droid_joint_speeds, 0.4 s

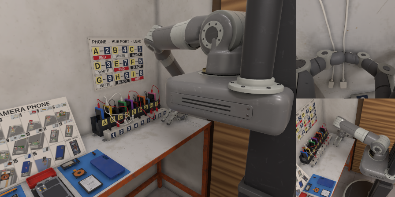R joints 15 85 -48 77 -92 -59 40, 503 -436 784, 0 -1 -100, 31 95 0, 0, tips 0 -13 159, 30 126 155, 0 5 161, -30 126 155. Torso joints 904. Base. Camera -153 535 1267, 68 -68 -27, -72 -70 -4

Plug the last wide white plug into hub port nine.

[-0.04, -0.09, -0.02, 0.09, -0.02, -0.03, -0.01, 1.00, 0.000, 0.000, 0.000, 0.000, 0.000, 0.000, 0.000, 0.000, 0.000, 0.000, 0.000, 0.000, 0.000, 0.000, 0.000, 0.000]
